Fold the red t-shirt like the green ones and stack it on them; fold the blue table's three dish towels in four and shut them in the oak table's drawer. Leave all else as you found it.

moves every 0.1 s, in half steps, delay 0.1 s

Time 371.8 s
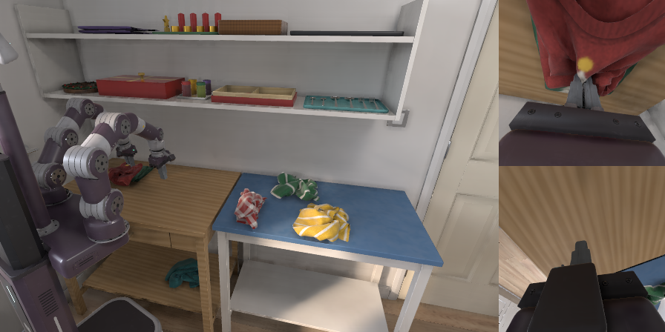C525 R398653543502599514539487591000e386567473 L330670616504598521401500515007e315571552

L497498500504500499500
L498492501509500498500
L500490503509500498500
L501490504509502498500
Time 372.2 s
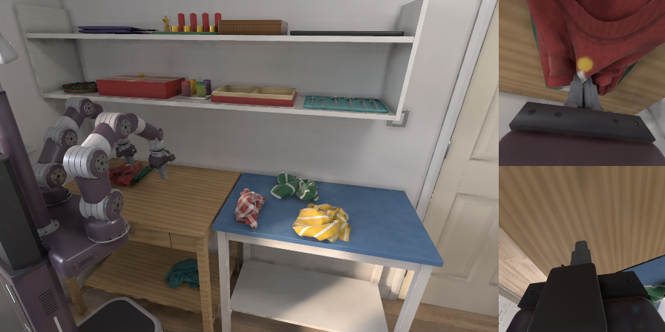C525 R398653543502599513539487591000e386567473 L329669616504597524401501515007e315570551

L502492509509502498500
L502496509509500498500
L502498509509500498500
L503498508509502498500
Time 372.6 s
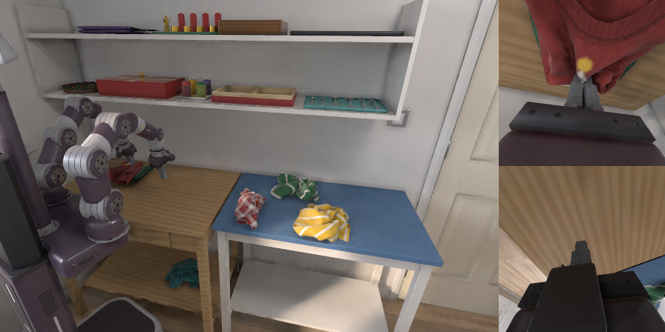C525 R398653543502599513539487591000e386567473 L330668618506595530401501516007e314569550

L503498510509502498500
L505498514509502498500
L505498516509502498500
L505498516509502498500
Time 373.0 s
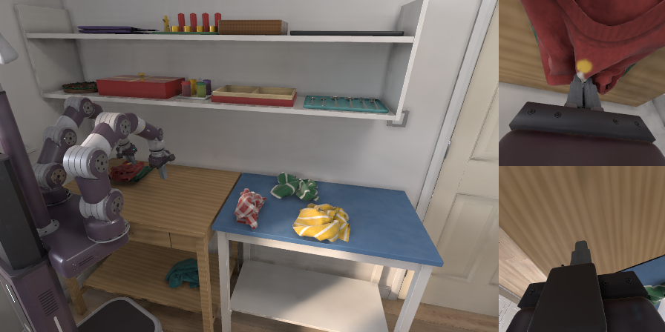C525 R398653543502599513539487591000e386567473 L331668621507593535401501517007e314569550

L503498518509502498500
L503500518509500498500
L506500521509500498500
L507498522509502498500
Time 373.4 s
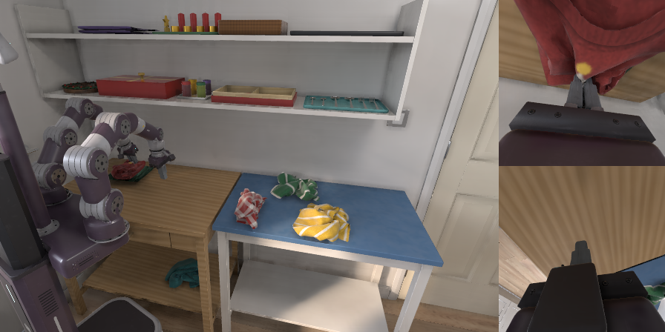C525 R398653543502599513539487591000e386567473 L331668625508591541402501518007e314570551

L506498525509502498500
L504498522508502497500
L502498513
hold
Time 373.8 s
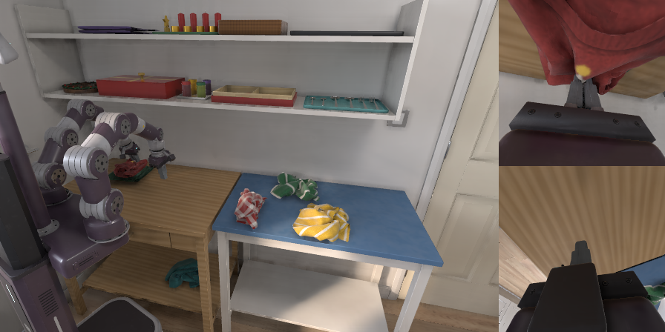C525 R398653543502599513539487591000e386567473 L332668630510589545402502519007e315572553

hold
hold
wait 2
R464504509507498502500e490492503 Le501504502
R427510520515494504500e479482506 Le500504500
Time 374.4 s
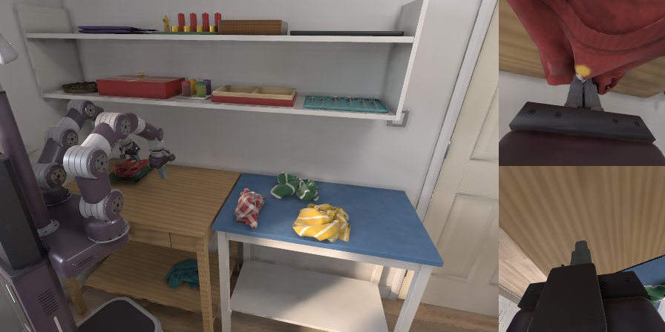C525 R398653544502599514539486591000e386567473 L332668630510589545402502519007e315572553

R412514523518494504500e475482506 Le500504500
R414514522518494507500e475492504
R418514521518494507500e475502504
R422514523518494507500
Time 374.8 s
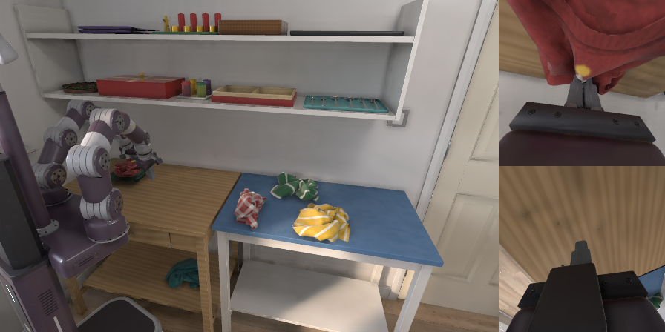C525 R379657549498597526536476590000e381564474 L332668630510589545402502519007e315573553

R425514524518492507500
R425514524518492507500
R427514523518494507500
R431512525519494506500
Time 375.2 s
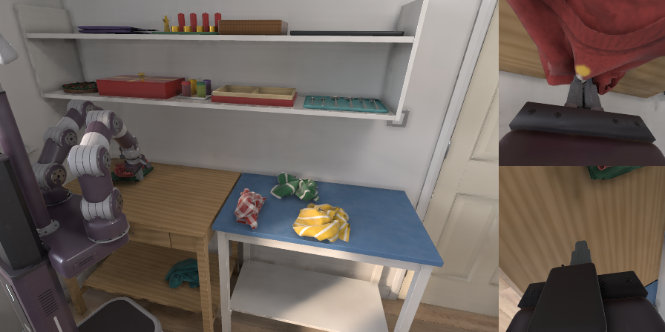C525 R363660554493592537532467589000e376566476 L332668630510589545402502519007e315573553

R435514524519494506500
R437516523518494507500
R435514524515494506500
R436514525512494506500
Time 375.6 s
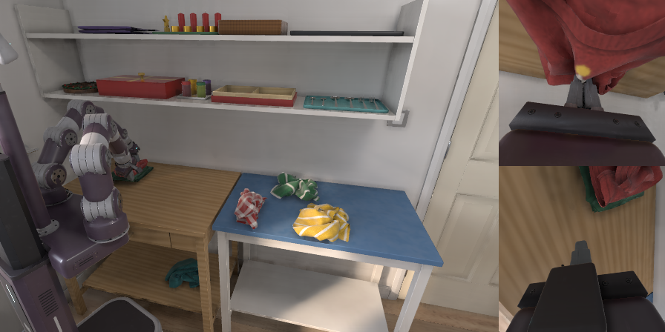C525 R349664560488587548530457585000e371569478 L332668630510589545402502519007e315573553

R436514528510494507500
R436514528510494507500
R438516527512494506500
R440516527513496508500 L502498499
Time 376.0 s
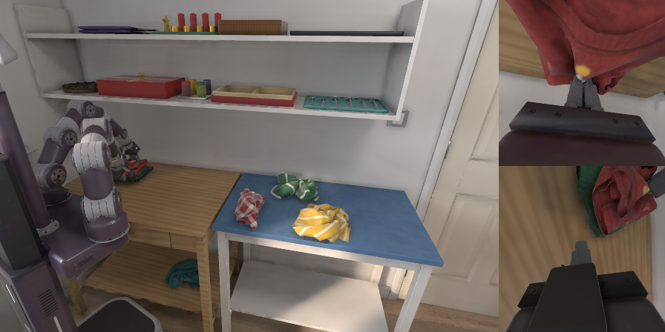C525 R336667566483582554529452583000e365575483 L332668630510589545402502519007e315573553

R448516527512496509500
R457516523510494507500
R469518518510494507500
R479520516510496507500
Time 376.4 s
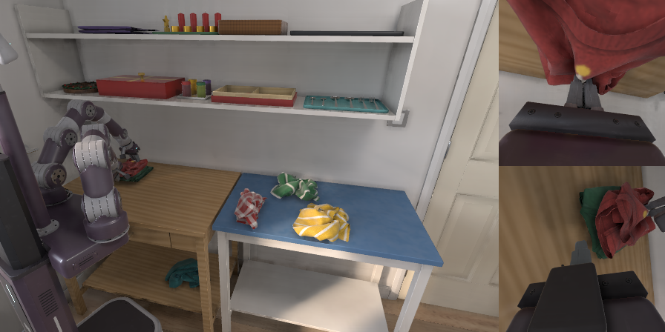C525 R326671572477577559529447580000e361582487 L332668630510589545402502519007e315573553

R490522513508498504500
R498524507
R499524506
R501524504
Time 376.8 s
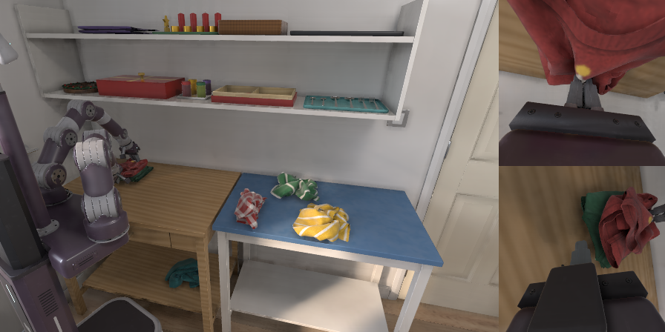C525 R324676575474574562529445578000e360587490 L332668630510589545402502519007e315573553

R501514502
R502504499
hold
hold
R501498504502500499500
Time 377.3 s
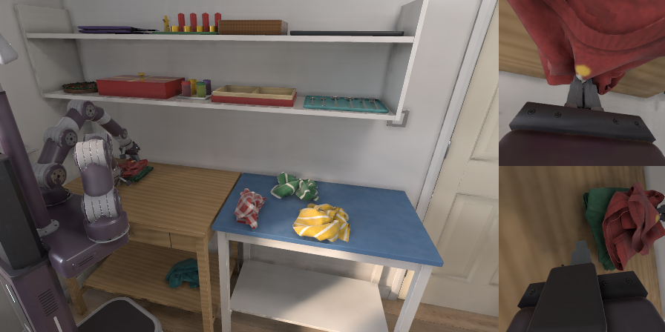C525 R324679575474574562529445578000e359591491 L332668630510589545402502519007e315573553

R502498509503500500500
R503498510503500500500
R503498510504500499500
R503496510506500501500
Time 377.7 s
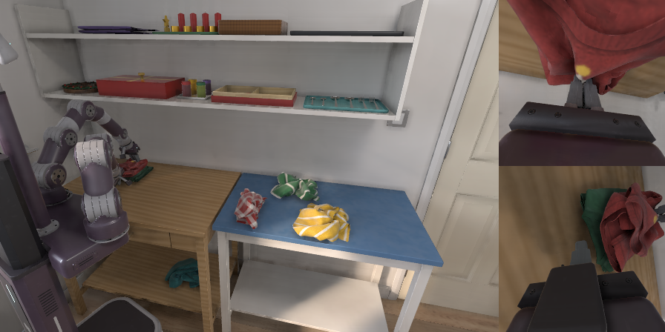C525 R324680577474573563529444578000e359592492 L332668630510589545402502519007e315573553

R506496511
R504498512503502500500
R504498512504502499500
R503496510506500501500
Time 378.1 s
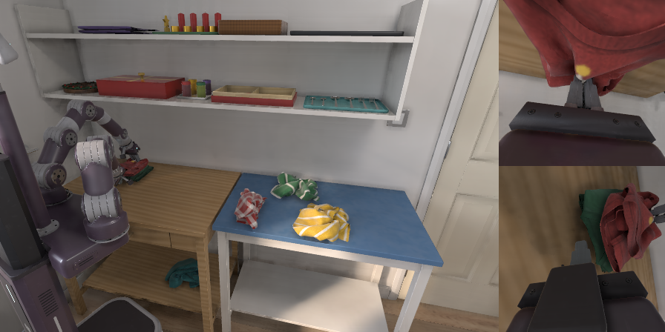C525 R324680580474572565529442576000e360594492 L332668631510588546402502519007e315573553

R504496512506500501500
R504498512
R504496512504500499500
R504496512506500501500
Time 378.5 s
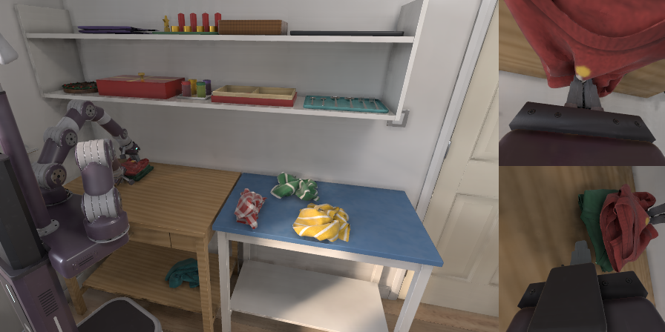C525 R325680583474570567529440574000e360597492 L332668631510588546402502519007e315573553

R503496510
R503498510504502502500
R503496510506502501500
R504496505
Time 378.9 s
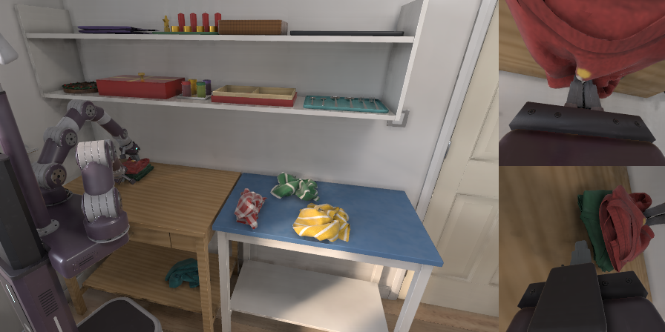C525 R325679585474568568530438573000e361599493 L332668631510588546402502519007e315573553

R503496500
hold
hold
R500498500
hold
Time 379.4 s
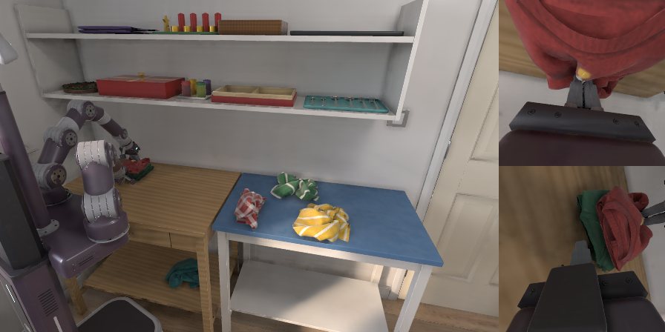C525 R326679586474567570530437571000e361602492 L332668631510588546402502519007e315573553

hold
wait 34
R500496480497500500500
R502494463496500498500 L501500494
R506492458495500496500 L500500493
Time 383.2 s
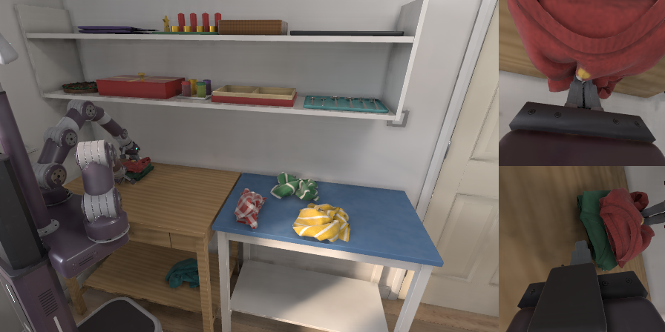C525 R326679586474567570530437572000e361601491 L332668631510588546402502519007e315573553

R507490462493500498500 L500500493
R511490472493500498500
R516486481493500498500e499440516 L501500494e501504502
R522482486488500494500e495420536 L500500493498500501500e500504500
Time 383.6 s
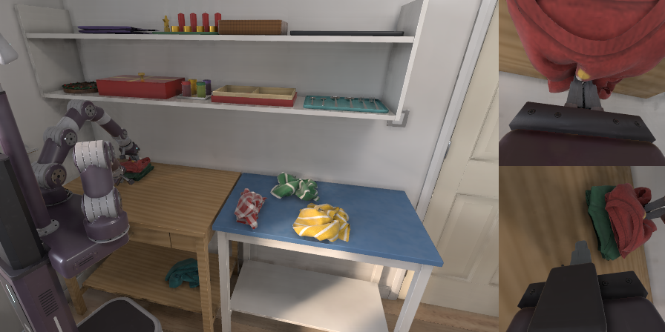C525 R327677578476570567529440574000e363597486 L332668630510588546402502519007e315573553

R527476490483500490500e495452526 L500502493494500502500e502502503
R537470492479502488500 L500502493492500503500
R542464493479500488500 L500502493494500502500
R554456495479500488500 L500502493494500502500
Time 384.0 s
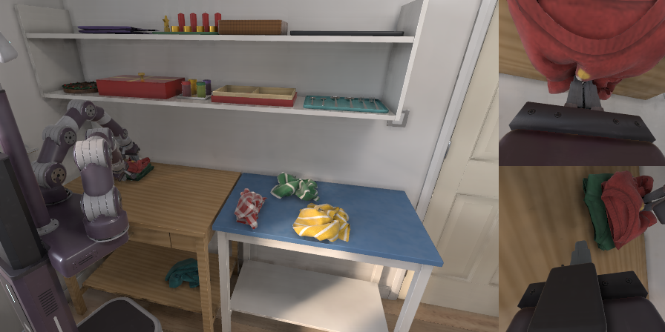C525 R334672577481579558526447580000e363585490 L332669629509590543402501519007e315573553

R560452497479502488500 L500502493491500502500
R566448501480502487500 L500502493491500502500
R567450502482502489500 L498502494494500502500
R543468500487502492500 L498502494496500501500
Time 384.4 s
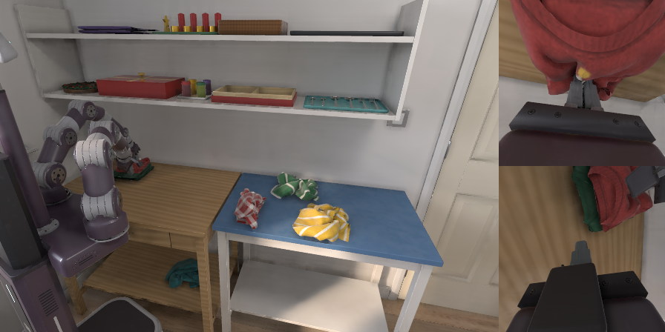C525 R344664576487587548523456587000e368578490 L332669629509592539402501519007e315573554

R517486500
hold
hold
hold
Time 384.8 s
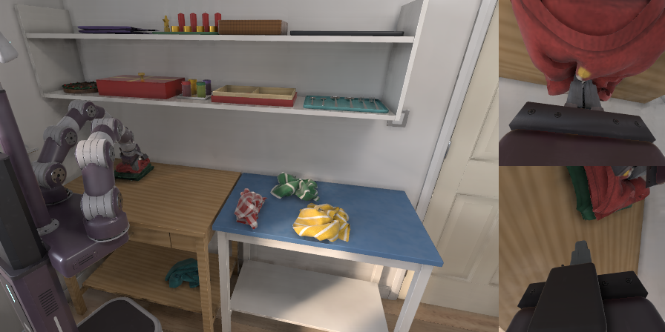C525 R351658577491591541522461590000e370577491 L332669628508592537402501519007e315574554

hold
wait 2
L501502494498500501506
hold
L500500497500500500507
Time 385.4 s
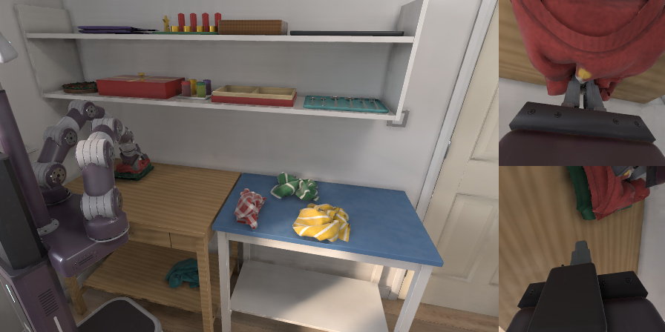C525 R351658577491591541522461590000e370577491 L332669628508593537402501518013e315574554

hold
L500500497500502500507
hold
L500500497500500500507
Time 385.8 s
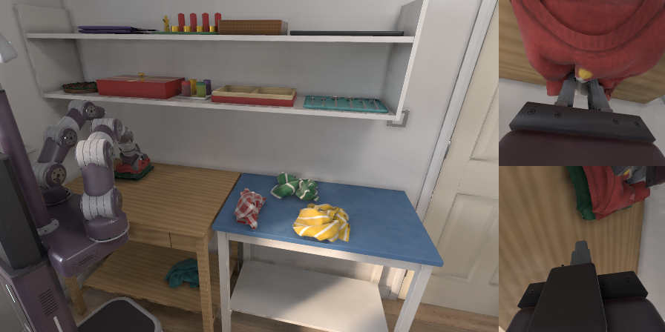C525 R351658577491591541522461590000e370577491 L332669628508593537402501519027e315574554

hold
L500500497500500500507
hold
L502500499501500502507
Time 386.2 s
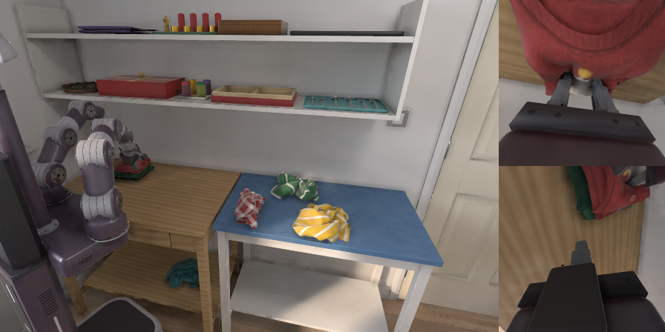C525 R351658577491591541522461590000e370577491 L332669628509593537402502519040e315574554

hold
L502500499500500500507
hold
L500500497500500500507
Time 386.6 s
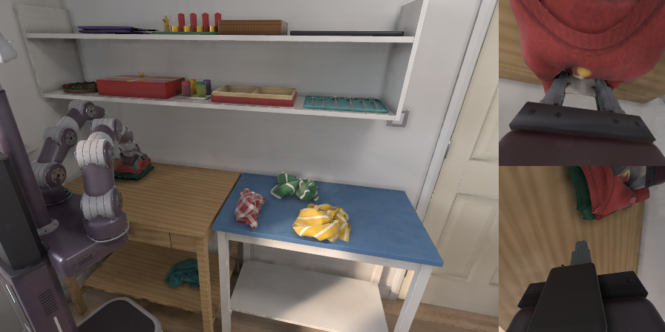C525 R351658577491591541522461590000e370577491 L332669628508593537402501519053e315574554

hold
hold
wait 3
L500484497508502501500
L501468494518504501500
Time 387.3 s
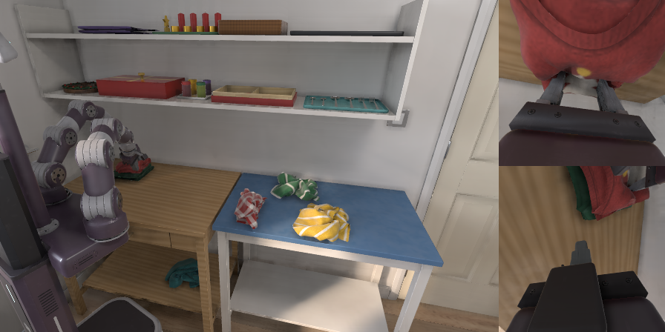C525 R351658577491591541522461590000e370577491 L332669628508593537402501519060e315573554

L497462492526506501500
L494466489524508502496
L492474489514516509500
L489480488505524516495
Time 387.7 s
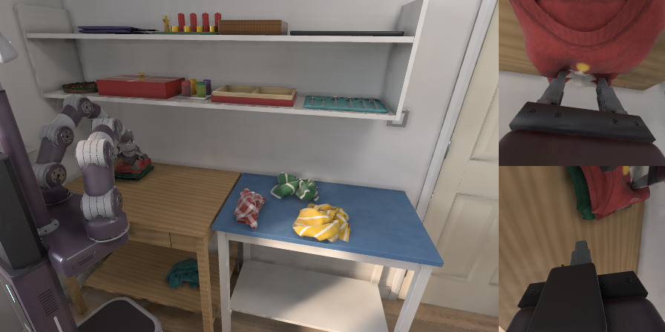C525 R351658577491591541522461590000e370577491 L331663627509586550403497523056e314567548

L483484488500528520500
L478486484500528520495
L471484482501528522500
L464486479501528522496
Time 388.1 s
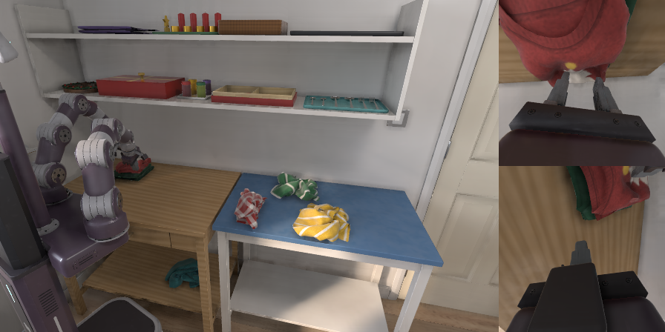C525 R351659577491591541522462590000e370577491 L328660624508586551410484541046e312564545

L459488479500528520500
L455488477500528520495
L451490475501528522500
L445490474501530522496
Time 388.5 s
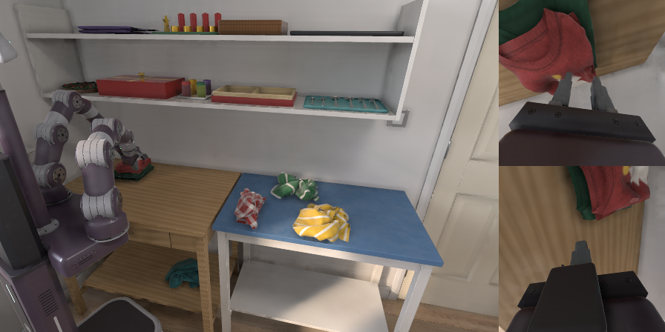C525 R351658577491591541522461590000e370577491 L320658620506586550423472557037e308560541

L438492471500528520500
L434492469501528522495
L430496467501528522500
L433496468500528520500
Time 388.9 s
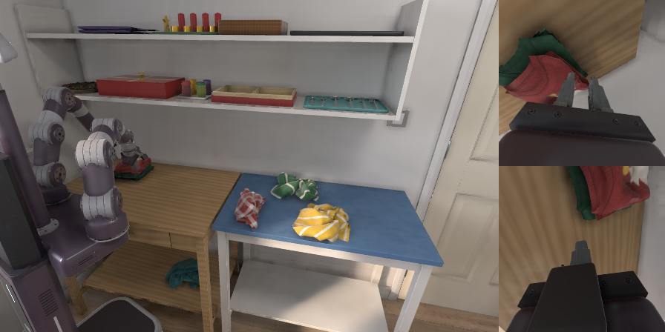C525 R351658577491591541522461590000e370577491 L306656614502586550445459573028e303557537

L457496480500518513500
L484498492
hold
hold
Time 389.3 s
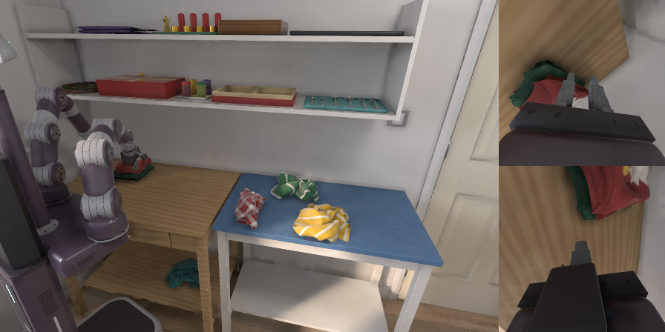C525 R351658577491591541522461590000e370577491 L297656610501586550459454579028e299555534

R510494487498504501500 L508498497496490495505
R518490477496508501500 L518498497494480489509
R522490473496510501500 L525498496493476488500
R525492474496512501500 L526498498493476488504
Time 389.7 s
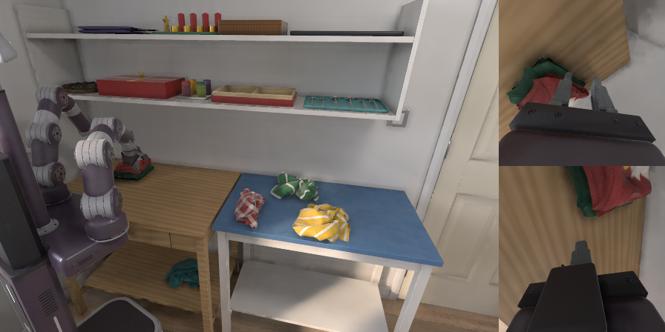C525 R353658576492591540524462589000e370576490 L298656610501587549454457578037e300555535

R528490474494512502500 L527498500494476485500
R527490472494510502500 L527500500494476485505
R528490471493510500500 L529500498493476488500
R530490470493510500500 L529500498493476488504
